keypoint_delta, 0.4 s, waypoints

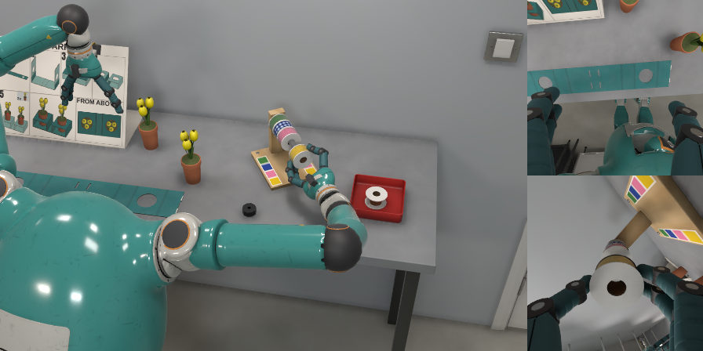R 77 1146 1362, -35 0 94, -66 71 -25, 49, tips 0 -33 145, 12 33 147, -12 33 147. L -457 983 1397, 0 100 0, 95 0 -32, 126, tips 0 75 145, 12 -74 147, -12 -74 147. Base. Camera 1272, -1 66 75, 100 2 0

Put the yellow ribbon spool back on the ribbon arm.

R497500507490510497509489504t500516496i500488498m500488498 L500500500 B500500500
